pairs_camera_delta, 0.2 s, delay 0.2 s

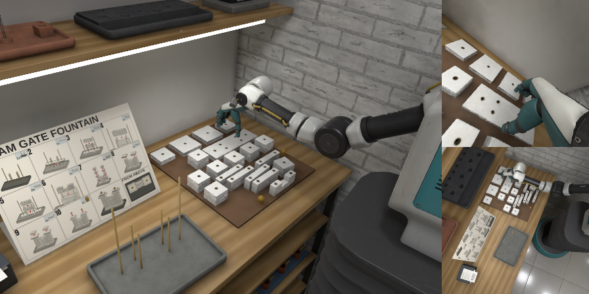R 30 -68 1312, -6 83 56, -71 -42 56, 79, tips 15 2 126, 21 96 126, 4 98 125, -12 98 122, -28 98 106. Base. Camera 1575, 6 -83 -56

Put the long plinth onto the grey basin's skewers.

position x=-1 y=+15 z=+10 rotation rx=+0.2 ry=-0.1 rz=+0.2 grip=+6 thumb thumb_x=+0 thumb_y=-6 thumb_z=-1 index index_x=+0 index_y=+2 index_z=-1 middle middle_x=+0 middle_y=-2 middle_z=+0 ring ring_x=+0 ring_y=+0 ring_z=+0 little little_x=+0 little_y=+0 little_z=+0
